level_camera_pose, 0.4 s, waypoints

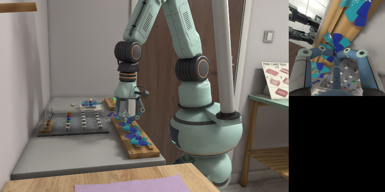R -55 258 824, 0 100 0, -96 0 -28, 7, tips 0 -19 133, 7 4 132, -7 4 133. Base. Camera 314, 1 19 98, 100 -4 0
R486564456500600500404500472007t500500500i500500500m500500500 B500500500

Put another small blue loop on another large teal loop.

R486567456500600500404500472000t500502499i498498499m502499499
